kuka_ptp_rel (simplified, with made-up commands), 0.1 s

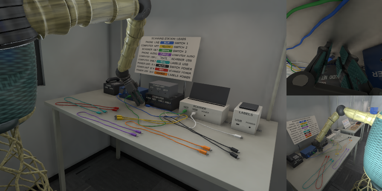R joints 106 1 37 86 -91 -65 -40, 819 -22 809, 29 -46 -84, 84 54 -1, 22. Torso joints 682. Base. Camera -68 -806 1188, 73 62 -27, 66 -75 4

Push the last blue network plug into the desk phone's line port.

PTP_REL {A1 0.15, A2 0.76, A3 0.57, A4 0.19, A5 0.84, A6 0.46, A7 0.65}
GRIP(19.6)
